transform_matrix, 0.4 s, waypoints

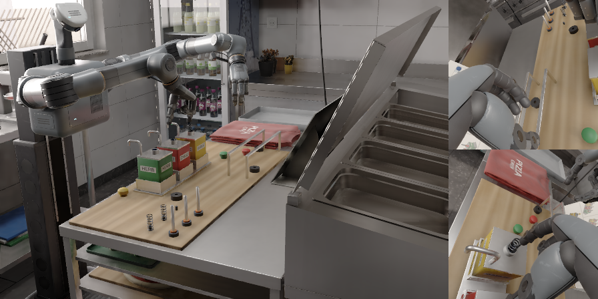R 505 44 205, -5 -10 -99, 36 93 -11, 59, tips 17 -5 124, 28 97 125, 6 44 75, -13 40 67. L 624 254 240, -1 0 -100, -57 82 0, 36, tips 17 -21 124, 26 -73 124, 6 -73 124, -13 -40 67. Base. Camera 1389 -1451 649, -41 86 -31, 90 43 -2
right matrix: -0.933 0.356 -0.048 0.505 0.359 0.928 -0.100 0.044 0.009 -0.111 -0.994 0.205; gripper: 0.059; thumb: 0.017 -0.005 0.124; index: 0.028 0.097 0.125; middle: 0.006 0.044 0.075; ring: -0.013 0.040 0.067
left matrix: -0.825 -0.566 -0.008 0.624 -0.566 0.825 0.000 0.254 0.006 0.004 -1.000 0.240; gripper: 0.036; thumb: 0.017 -0.021 0.124; index: 0.026 -0.073 0.124; middle: 0.006 -0.073 0.124; ring: -0.013 -0.040 0.067
base: 0.000 0.000 0.000

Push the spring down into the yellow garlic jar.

right matrix: -0.934 0.355 -0.048 0.503 0.358 0.928 -0.100 0.043 0.009 -0.111 -0.994 0.185; middle: 0.006 0.044 0.074; ring: -0.013 0.040 0.066
left matrix: -0.825 -0.566 -0.007 0.624 -0.566 0.825 0.000 0.254 0.006 0.004 -1.000 0.240; index: 0.026 -0.073 0.125; middle: 0.006 -0.073 0.125
